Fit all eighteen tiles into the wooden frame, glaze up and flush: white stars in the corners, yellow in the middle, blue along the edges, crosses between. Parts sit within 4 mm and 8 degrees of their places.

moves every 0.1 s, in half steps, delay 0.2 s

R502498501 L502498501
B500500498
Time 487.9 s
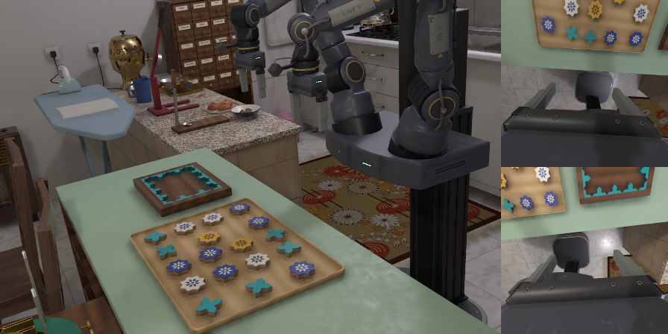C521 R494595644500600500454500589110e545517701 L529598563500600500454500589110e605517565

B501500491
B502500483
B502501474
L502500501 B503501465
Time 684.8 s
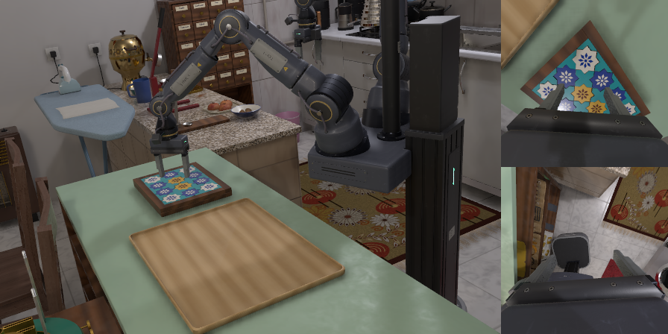C521 R546595743500600500563500578110e618517720 L426649631500600500404500527083e487540629

L512434581
L513438583
L513442579
L511446574
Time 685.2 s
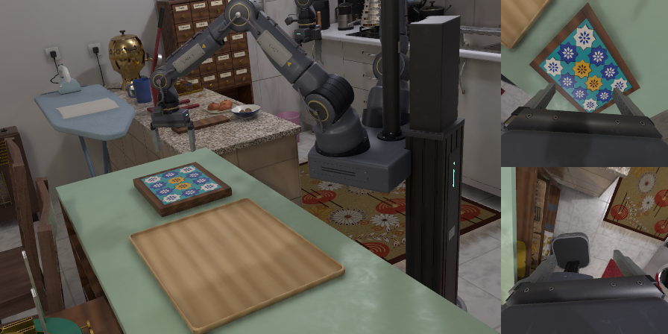C521 R546595743500600500563500578110e618517720 L428633645500600500404500527110e495534633

L509454562
L507462551
L506472537
L505482524
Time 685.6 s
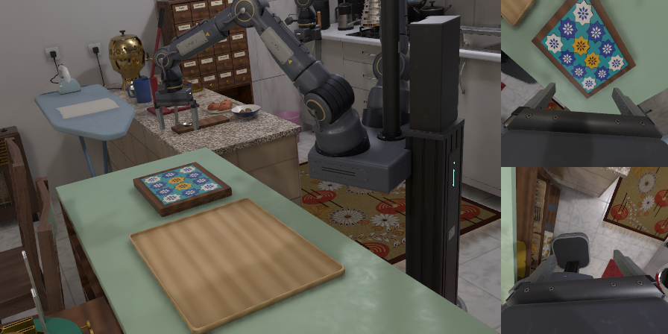C521 R546595743500600500563500578110e618517720 L430621662500600500404500527110e499532638

L504490512
hold
hold
hold
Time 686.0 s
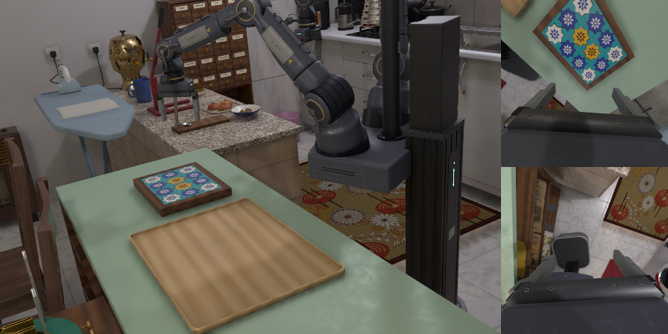C521 R546595743500600500563500578110e618517720 L431616668500600500404500527110e500533641

hold
hold
L502500496
hold
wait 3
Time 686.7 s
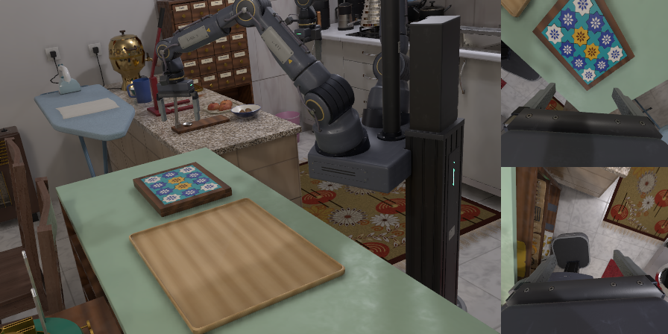C521 R546595743500600500563500578110e618517720 L431617668500600500404500527110e500533640

hold
hold
L503498499
hold
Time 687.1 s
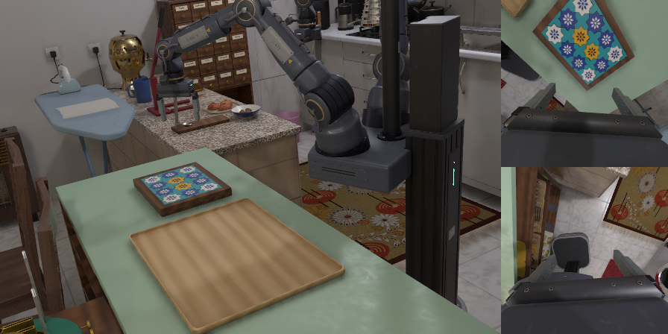C521 R546595743500600500563500578110e618517720 L431617668500600500404500527110e500533640

hold
hold
hold
hold
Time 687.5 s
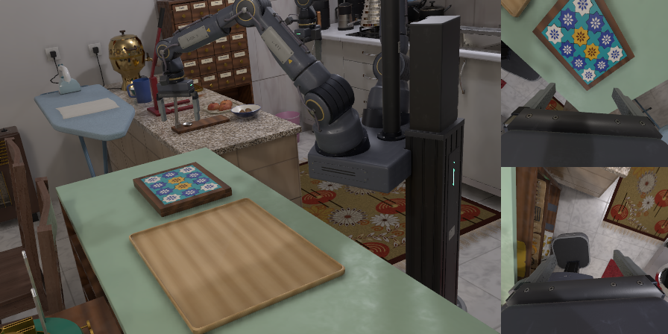C521 R546595743500600500563500578110e618517720 L431617668500600500404500527110e500533640

done
